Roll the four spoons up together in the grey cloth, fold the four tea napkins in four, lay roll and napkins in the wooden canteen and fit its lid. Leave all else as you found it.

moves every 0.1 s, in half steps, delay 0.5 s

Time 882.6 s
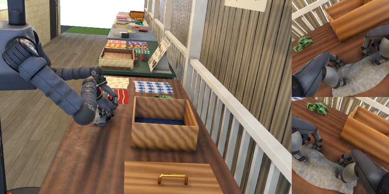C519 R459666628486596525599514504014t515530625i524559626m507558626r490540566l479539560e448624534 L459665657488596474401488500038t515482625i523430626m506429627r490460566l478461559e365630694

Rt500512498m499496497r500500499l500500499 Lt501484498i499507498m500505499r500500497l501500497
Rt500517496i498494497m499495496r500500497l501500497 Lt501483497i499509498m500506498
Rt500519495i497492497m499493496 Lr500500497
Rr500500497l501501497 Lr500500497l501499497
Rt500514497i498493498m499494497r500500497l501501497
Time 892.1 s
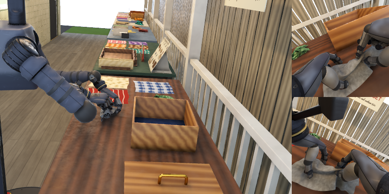C519 R463654628545585528588452504000t515533625i523547624m506549625r490543556l478541551e449623538 L464665647504594466400506505060t515491624i524416625m507416626r490460566l479461559e363632690

Lt500496500i500505500m500506500
Lt500496500i500504500m500506500
L500500500t500496500i500504500m500506500
Lt500496500i500504500m500506500
Lt500495500i500504500m500506499
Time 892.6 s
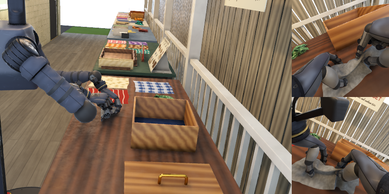C519 R463654628545585528588452504000t515533625i523547624m506549625r490543556l478541551e449623538 L465665647502594466400504505045t515484624i524424625m507424626r490460566l479461559e364632690

Lt500495500i500504500m500506499
Lt500495500i500504500m500506500
Lt500495500i500505500m500505500
Lt499495500i500505500m500505500
Lt499494500i500505500m500506500
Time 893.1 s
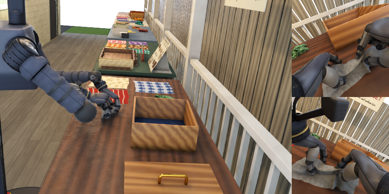C519 R463654628545585528588452504000t515533625i523547624m506549625r490543556l478541551e449623538 L465666647502594466400504505032t515479624i524431625m507433626r490460566l479461559e364632690

Lt499494500i499506500m500506500
Lt500493500i499507500m500506500
Rt502516495 Lt500492499i499507499m500506499
Lt500496499i500509499m499507499
Li500505499m499508499
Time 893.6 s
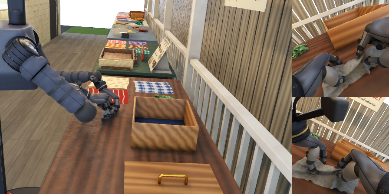C519 R463654628545585528588452504000t515533625i523547624m506549626r490543556l478541551e449623538 L465666647502594466400504505020t515473625i524436626m507441625r490460566l479461559e364632690

Lt499489498i499506498m499504498
Rm500493497 Lt500481496i498509497m499506496r500500498l500500498
Lt500475493i497512496m499509494r500500497
Ri498493497 Lt500475492l501500497
Lr500500497
